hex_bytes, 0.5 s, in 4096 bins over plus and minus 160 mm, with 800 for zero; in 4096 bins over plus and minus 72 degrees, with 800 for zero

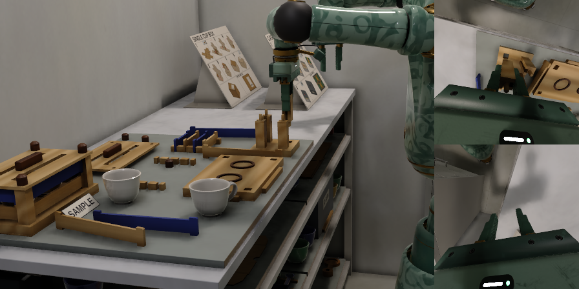R 346 321 2092, 0 100 0, -98 0 -21, 40. L 171 364 1735, 0 100 1, -32 1 -95, 24. Base. Camera 500, -1 26 97, 100 5 0

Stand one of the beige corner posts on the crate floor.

800800800800800800A327FFB9152B7FB7FF802FFF800800800
